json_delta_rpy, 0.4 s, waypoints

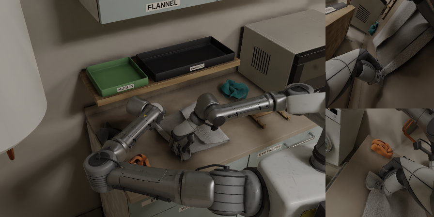R 534 222 17, 1 -2 -100, -3 100 -2, 5, tips 18 46 130, 24 68 135, 6 67 135, -11 66 132. L 723 303 29, 35 10 -93, -47 88 -8, 0, tips 18 -45 133, 25 -62 136, 7 -62 137, -11 -53 131. Base. Camera -419 521 996, 78 -18 -61, -23 -97 -1

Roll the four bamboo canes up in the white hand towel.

{"right": {"position": {"x": -0.3, "y": -4.8, "z": -1.8}, "rotation": {"roll": -0.2, "pitch": 0.1, "yaw": -0.1}, "grip": 0.00, "thumb": {"thumb_x": 2.0, "thumb_y": 25.9, "thumb_z": -12.8}, "index": {"index_x": -2.0, "index_y": -20.7, "index_z": -7.9}, "middle": {"middle_x": 0.0, "middle_y": -12.3, "middle_z": -4.7}, "ring": {"ring_x": 0.0, "ring_y": -2.7, "ring_z": -0.7}}, "left": {"position": {"x": 0.5, "y": 0.5, "z": -0.1}, "thumb": {"thumb_x": 3.0, "thumb_y": -27.9, "thumb_z": -14.0}, "index": {"index_x": -3.9, "index_y": 20.3, "index_z": -7.9}, "middle": {"middle_x": -1.1, "middle_y": 13.1, "middle_z": -6.0}, "ring": {"ring_x": 0.0, "ring_y": -0.4, "ring_z": 0.0}}}
